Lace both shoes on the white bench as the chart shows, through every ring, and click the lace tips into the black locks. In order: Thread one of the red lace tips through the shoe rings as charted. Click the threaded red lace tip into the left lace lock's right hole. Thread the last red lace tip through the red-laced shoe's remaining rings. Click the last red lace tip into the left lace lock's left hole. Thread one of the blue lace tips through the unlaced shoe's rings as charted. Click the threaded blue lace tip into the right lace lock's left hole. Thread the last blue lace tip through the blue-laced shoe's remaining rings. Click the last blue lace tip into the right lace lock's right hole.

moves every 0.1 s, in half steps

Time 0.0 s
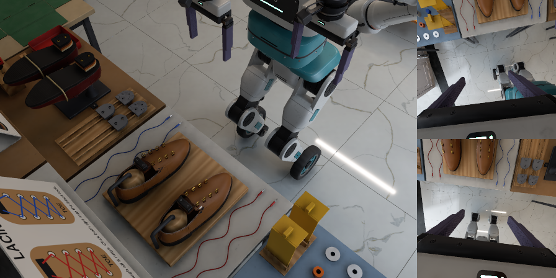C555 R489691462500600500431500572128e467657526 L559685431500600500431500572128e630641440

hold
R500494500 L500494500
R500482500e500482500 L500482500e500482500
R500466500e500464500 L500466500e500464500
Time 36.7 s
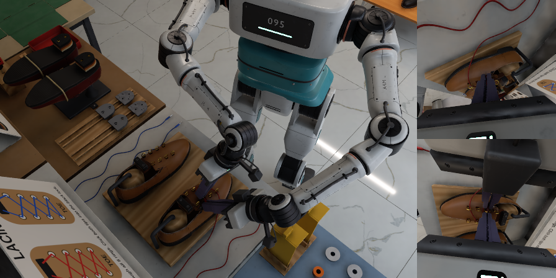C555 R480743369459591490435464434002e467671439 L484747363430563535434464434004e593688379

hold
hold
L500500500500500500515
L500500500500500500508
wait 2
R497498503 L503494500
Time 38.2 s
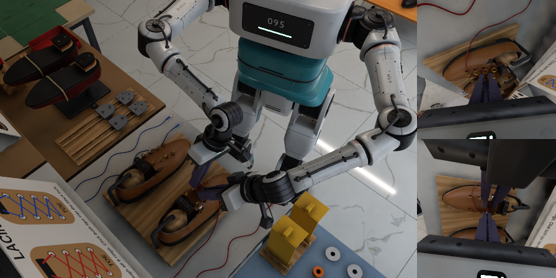C555 R476739376465592484435463434002e452667447 L482740369433568530434465433012e595678377

R497494505488494486500 L491500511484492485500
R500500503491494489500 L495502504485492486500
R498500501492494491500 L496502501485492486500e476448505
R498500501493496492500 L497502500490494488500
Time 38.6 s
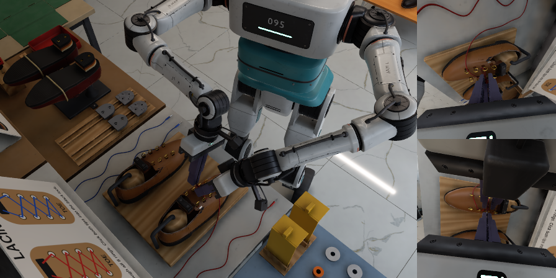C555 R475738377476593473435464433002e443667453 L480740371441579515435464433012e590667378

R498500501 L498502501
hold
L500500500500500500500
hold
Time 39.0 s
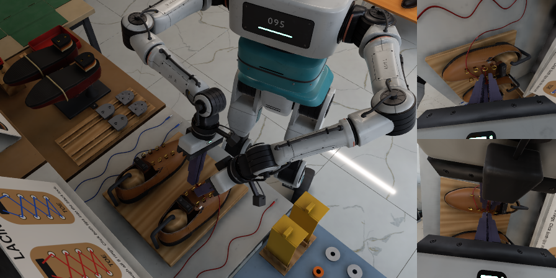C555 R475738377478593472435464433002e442667454 L480740371443581513434465433012e589665378

hold
hold
L502500499500500500488
hold
hold
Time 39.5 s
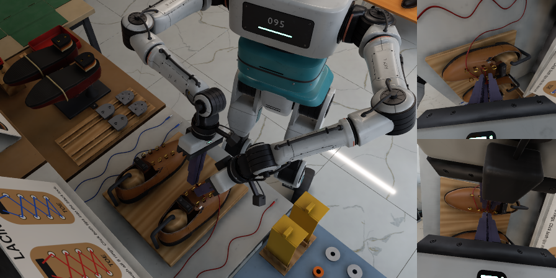C555 R475738377478593472435464433002e442667454 L480740371443581513434465433012e589665378

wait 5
R500500500500500500514
R500500500500500500513
hold
hold
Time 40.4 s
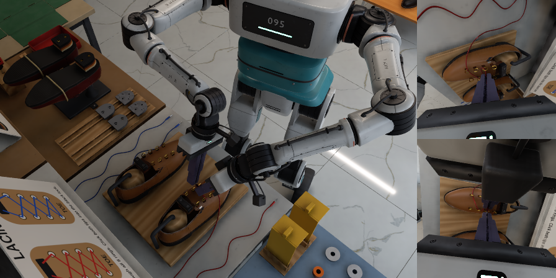C555 R475738377478593472435464434008e442667454 L480740371443581513434465434004e589665378

hold
hold
R495500507
R483500517
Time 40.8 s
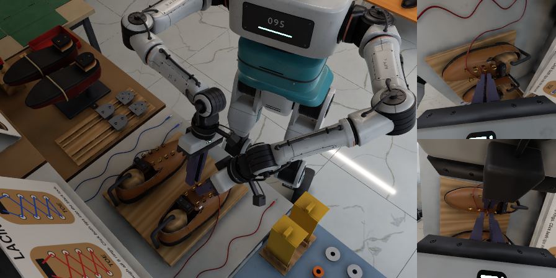C555 R475738377478593472435464433015e442667454 L480740371443581513434465433004e589665378

R479500518499500498500 L500500500499500498500
R482500510495498494500 L499498498496498495500
R489502502491494489500 L499498496491496492500
R492502497485492486500 L499498493488494489500
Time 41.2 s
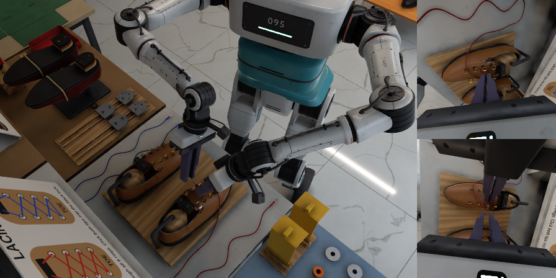C555 R470738380482593467434464434015e435668460 L480740370445583509434464434004e587663379

R492502494481490482500 L496496493487492485500
R492502491478488477500 L498496491484490482500
R494502490476486476500 L498496489481490482500
R495500488476486476500 L498494489480490480500
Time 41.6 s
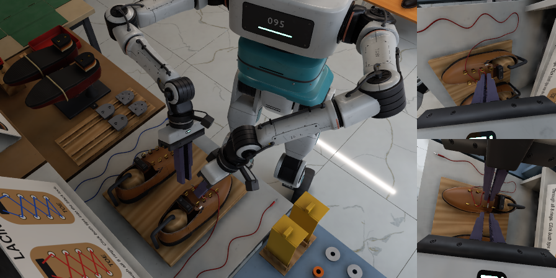C555 R469738378500588452435464434015e426674473 L479739368456590496434464433004e579654382

R494500487476488476500e472528556 L498494486480490480500
R494502487478488477500e476522552 L498494486480488480500
R495502488480488480500 L497492487481490482500
R494504490486492483500 L496494490483492483500
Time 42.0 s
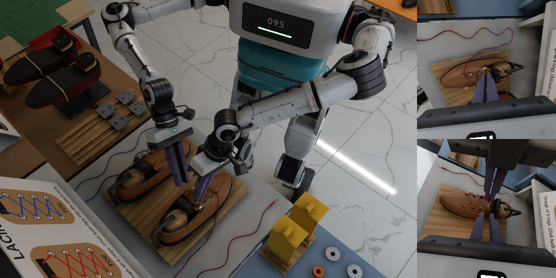C555 R468739376518578440435464433015e421680484 L479738366469593481434464433004e568648389

R494506490491496489500 L498498491484492485500e454484532
R495512491493498495500 L496500493487494488500
R496516490 L496506495489494491500
R498520489 L496512498492496491500
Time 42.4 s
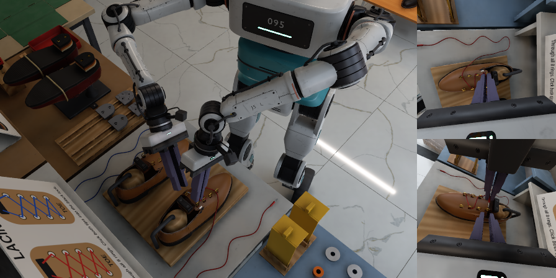C555 R466741374525572436434464434015e421683486 L478737364480593469434464434004e559646395

R502518490 L496512498495498494500e481514506
R502510496
hold
hold
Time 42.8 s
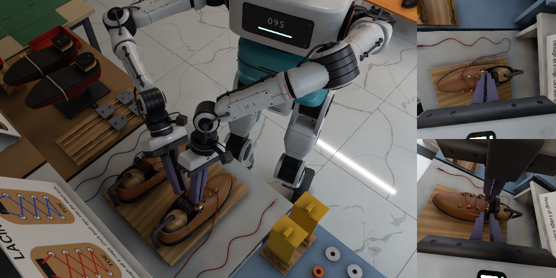C555 R467743372525572435434463434015e422684484 L477739364484593466434464434004e557648396

hold
hold
hold
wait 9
R502502499502498499500 L495504504501500502500
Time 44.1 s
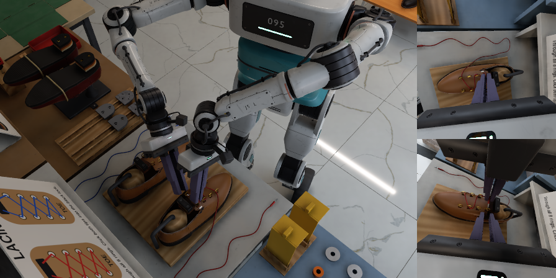C555 R466743372525572436434464434015e422684484 L477739364484593466434464434004e557648396

R503502497 L490508506503500503500
R503502495 L488510508505502506500
R503502495 L488510508507504508500
L488508508507504508500
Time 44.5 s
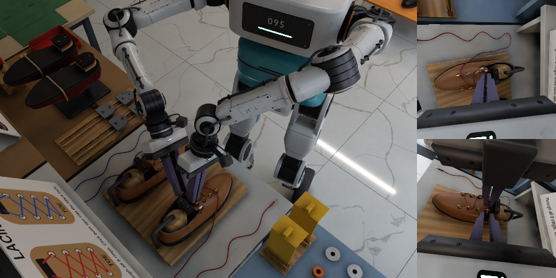C555 R467744371525573436435464433015e422684483 L475741365480593470435464433004e558649394

R503502497 L488506508507504508500
hold
L498502501
hold
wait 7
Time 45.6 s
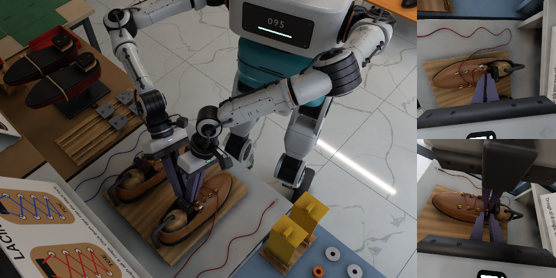C555 R467744371525573436435464433015e422684483 L473742366476593473435464433004e559651393

hold
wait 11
R500500500500500500485
hold
hold
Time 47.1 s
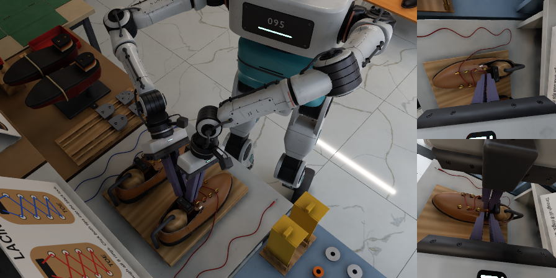C555 R467744371525573436435464433015e422684483 L473742366476593473435464433004e559651393

hold
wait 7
L500500500500500500514
L500500500500500500508
hold
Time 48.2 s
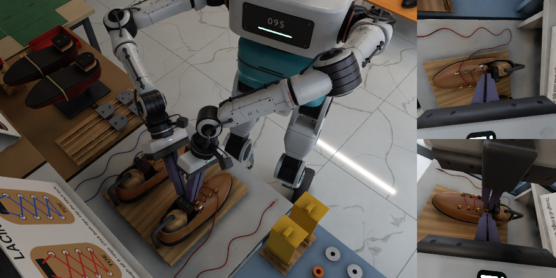C555 R467744371525573436435464433002e422684483 L474742366476593473435464433004e559651393

hold
hold
hold
R497500503501502502500 L501496502505502503500
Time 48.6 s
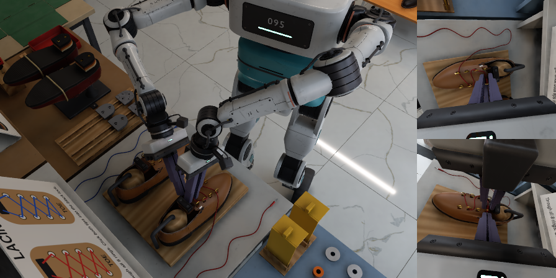C555 R467744371525573436435464433002e422684483 L473742366476593473435464433012e559651393

R491502508503502503500 L504486502511506509500
R486502512507504508500 L505482503515508514500
R485502516515506514500 L502486509519510518500
R482500519519510518500 L490490516521512521500
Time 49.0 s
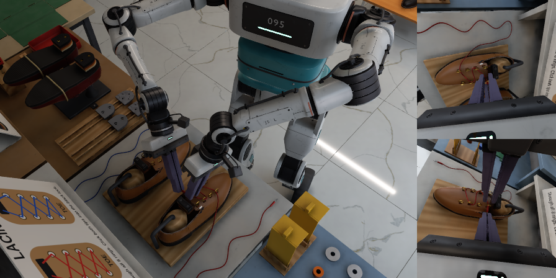C555 R464744374517579441435464433002e422682482 L474739368464592487434464433012e568652388

R482496519520512520500 L478492524522512523500
R480492523521512521500 L478490527522512523500
R478490527522512523500 L487484522522512523500
R478484530522512523500 L497480515521512521500
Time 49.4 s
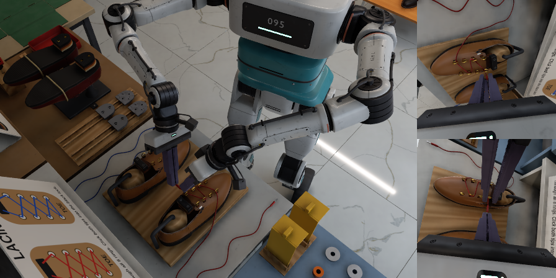C555 R460742379498589454434464434002e424676477 L470736373448585506434465433012e576660382

R479480531524512524500 L501478513520510520500e539530484
R479476534524512524500 L501476513517510520500
R479472534522512523500 L499474511516510518500
R479468537520512520500e516460481 L502476511513506512500
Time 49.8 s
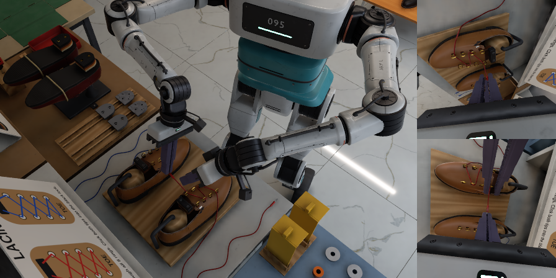C555 R456738386481593468435464434002e428669470 L470731375439577519434464434012e584667379

R476464542516508515500 L502476511508504506500
R471460549512506511500 L502470514504504505500
R463458558509504508500 L503466516503502503500
R455454568508504506500 L504460517
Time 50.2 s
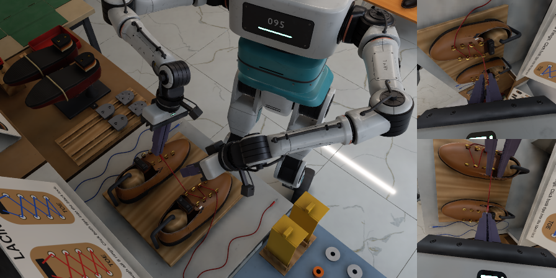C555 R448728398470593479435464433002e427662474 L471723378436573524434464434012e587666378

R451450574507504505500 L504456520501500502500
R448448577505504506500 L503456521
R446450578505504506500e478478572 L501456523503502500500
R451454574507502505500 L501458523
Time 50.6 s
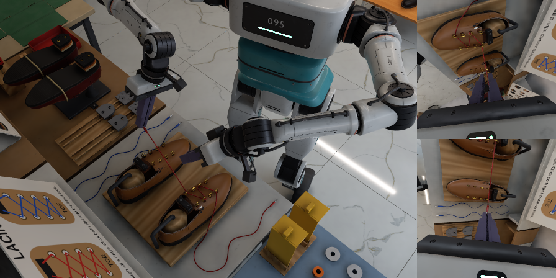C555 R437716415466592482435463434002e421658490 L472713383436572525434465434012e589661379

R455460568505502503500 L500462521
R464468553505502503500 L497470521
R473476539 L494476518
R486486523 L493484514501500502500e498484504
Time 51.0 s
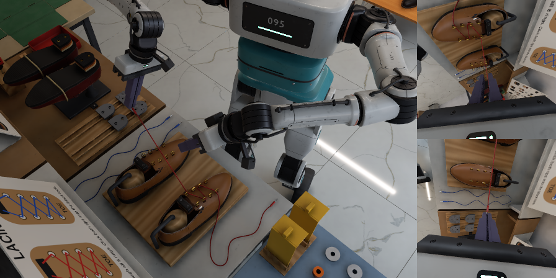C555 R430710426465592485435464433002e418657502 L471707387435572525434465433012e589657379

R498494507499500498500 L494492511
R508500493496498495500 L492496509
R515502484492496491500 L492496509
R520502480487494488500 L491496508
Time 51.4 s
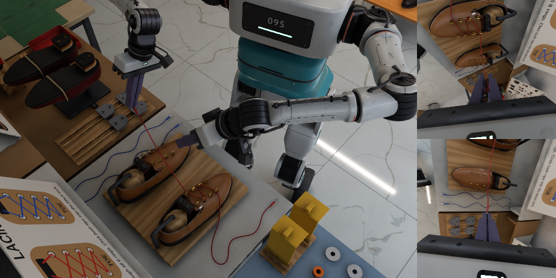C555 R432710424470593480434464433002e418658503 L470706389435572526434465433012e588655380

R526502475483490483500 L492496509
R530502471480490480500 L492496509
R532500467479488479500 L492498509
R534500466478488477500 L492498509
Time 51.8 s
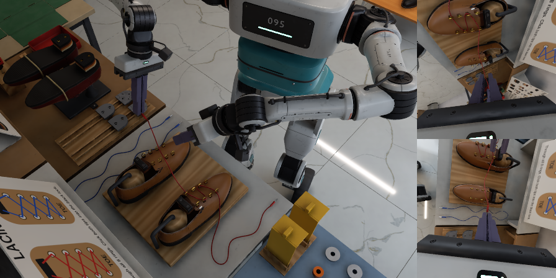C555 R438710418486592464435464433002e417661508 L468705391435572526435465433012e587655381

R536500466476488476500 L492498509
R536500466476486476500 L491498508
R534498466476486476500e499514527 L491498508
R532498467478488477500 L491498511
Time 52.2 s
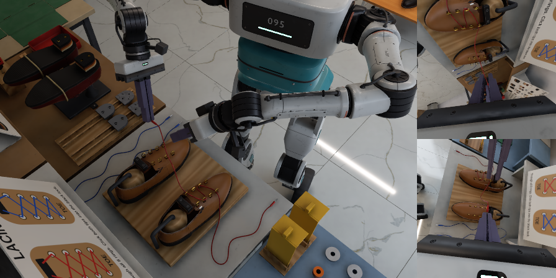C555 R446710410506585448435464433002e416665514 L466705393435572526435465433012e585654381

R532496470479490479500 L491498511
R529496475481490482500 L491498511
R523496478484492485500 L489500509
R517498483487494488500 L491500511
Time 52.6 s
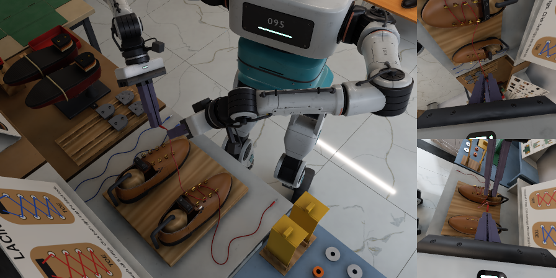C555 R452709405521576439435464433002e416668517 L464705396435572526435465433012e583654382

R512500490492496491500 L491500511
R508500493496498495500 L486502512
L484508512
L482514510
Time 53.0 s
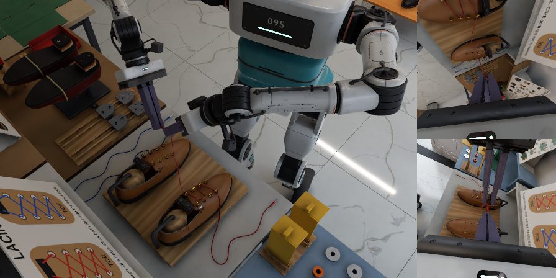C555 R453709403524573437434464434002e416670518 L461705398435572526434465433012e580654382

L482516510
L487512506
L494506502
hold
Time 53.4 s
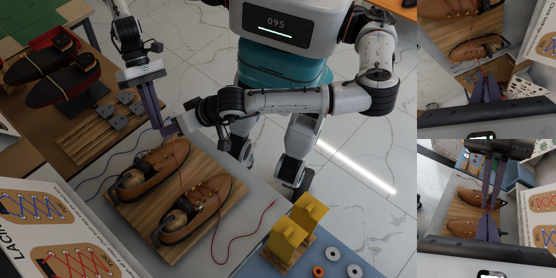C555 R453709403524574437434464434002e416670518 L458708399435572526435465433012e577655383

L500500500
hold
hold
L500500500500500500488
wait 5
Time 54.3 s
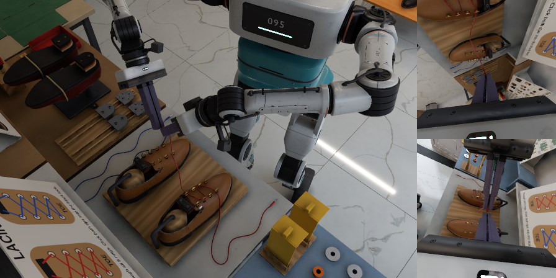C555 R453709403524574437434464434002e416670518 L458708400435572526435465433004e577655383

hold
hold
hold
hold
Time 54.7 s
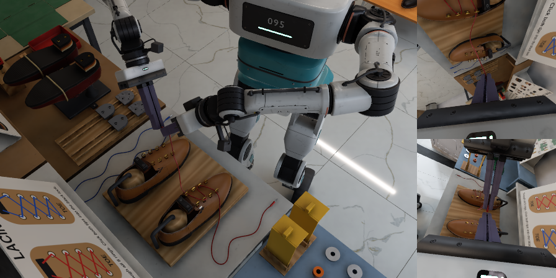C555 R453709403524574437434464434002e416670518 L458708400435572526435465433004e577655383

R500500500500500500514
R500500500500500500513
hold
hold
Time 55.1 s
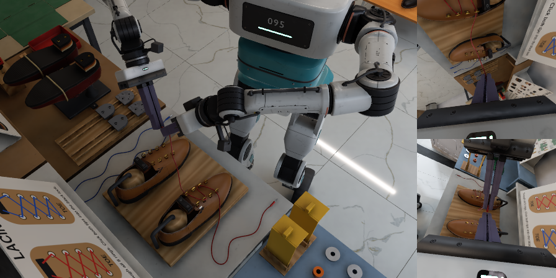C555 R453709403524574437434464434010e416670518 L458708400435572526435465433004e577655383

hold
hold
hold
R495500507 L512504484487510498500
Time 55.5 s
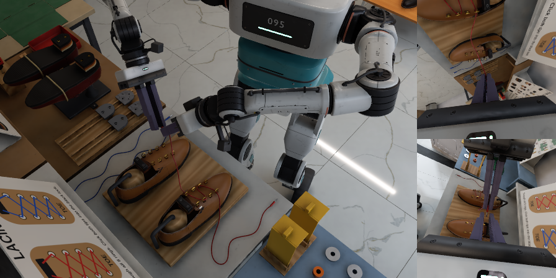C555 R453709403524574437434464434015e416670518 L458708400435572526435465433004e577655383

R485500516 L533510458469526492500e501490502
R483502517 L531512447460536487500e488488508
R491506508501500502500 L515514453457538487500e469488513
R498512501503502503500 L497514457455538488500
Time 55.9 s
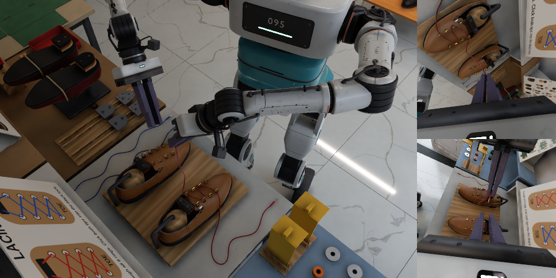C555 R451710406524574437435464434015e417670521 L463710390446582519419455463004e575653384

R502516499505502506500 L488512455454538487500
R503518500507502505500 L483510453456538485500
R502520499507504505500 L482510455455538488500
R502524499505504506500 L485510458457538490500
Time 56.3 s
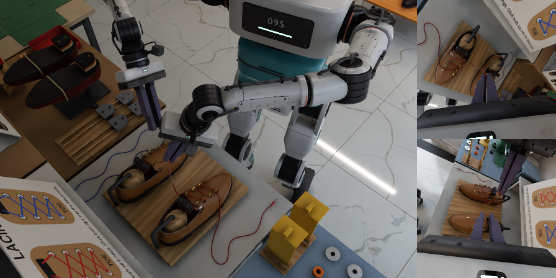C555 R451713406520577439434464433015e416670518 L461712381457590506410457499004e563652390

R506526498504502505500 L490512458457536490500
R509528495 L499514459455536488500
R516530488501500502500 L510520460453538488500e498484507
R530534477 L521528458450542488500e514482498
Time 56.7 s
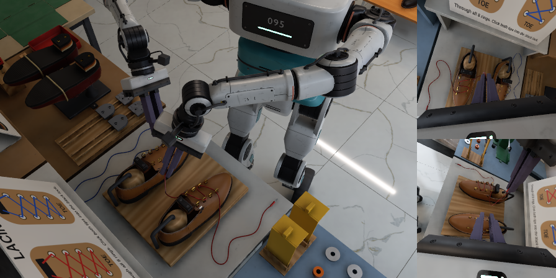C555 R453720404517579441435464433015e416671515 L460716371465592484413474543004e558651393

R544540462 L529538451449544486500e522488492
R544534459 L526544459458536489500e518496490
R536522469 L517544474475524493500e512502492
R523512480 L509540489486512496500
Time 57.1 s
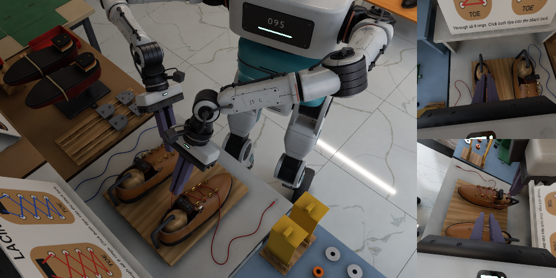C555 R462727397517579441435464433015e416672503 L465725362465587465428498569004e562650391

R512504487 L503532495
L500520500
R502498499 L500508500
hold
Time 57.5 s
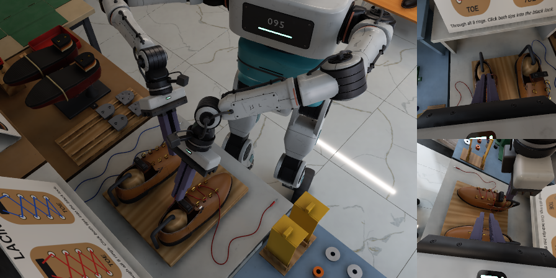C555 R464728395517579441435464433015e417672501 L466730361465586464429500570004e562651391

hold
hold
hold
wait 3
L500506500
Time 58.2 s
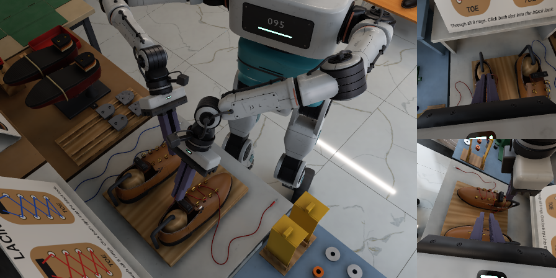C555 R464727395517579441435464433015e417672501 L466730361465586464429500570004e562651391

L500510500
L500512500
L501512502
hold
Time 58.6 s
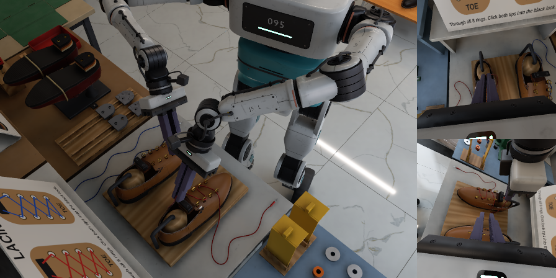C555 R464727395517579441435464433015e417672501 L466732362465586464429500570004e561652391

L500504500502500499500
L500502500
hold
hold
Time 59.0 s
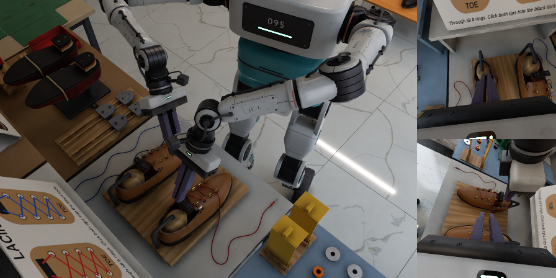C555 R464727395517579441435464433015e417672501 L466732362465586464429500570004e561653391

hold
hold
L500510500
L500518500
L500520500
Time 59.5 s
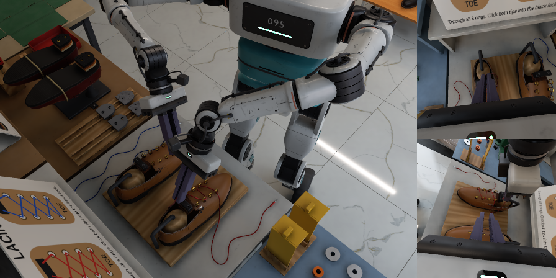C555 R464727395517579441435464433015e417672501 L466734362465586464429500570004e561654391

L500518500
L500520500
L500516500
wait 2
L500508500
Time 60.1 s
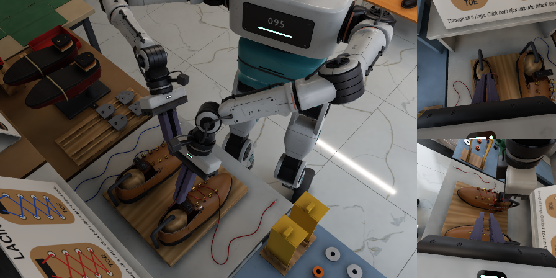C555 R464727395517579441435464433015e417672501 L466735362465586464429500570004e561654391

L500504500
L500500500
L500498500
hold
